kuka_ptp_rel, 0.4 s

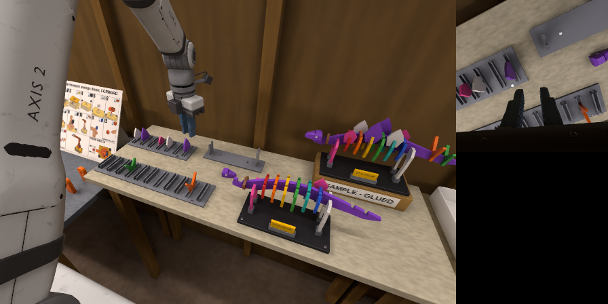R joints -15 35 97 0 48 34, 600 149 111, -1 0 -100, -33 -95 0, 22. Torso joints 505. Base. Camera 109 -178 471, 74 29 -61, 37 -93 1

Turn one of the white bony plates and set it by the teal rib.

PTP_REL {A1 -6.93, A2 7.36, A3 -10.62, A4 -0.16, A5 3.33, A6 -7.53}
